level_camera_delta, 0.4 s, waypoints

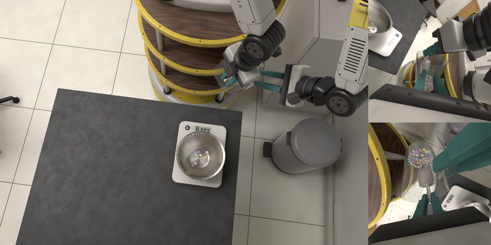R 143 838 377, -16 98 6, 48 13 -87, 15. L 237 806 368, -58 66 48, 7 -55 83, 22. Camera 1745, 1 96 27, 100 -1 0

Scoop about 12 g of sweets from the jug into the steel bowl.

R502511501520500474486 L493493495519500475478
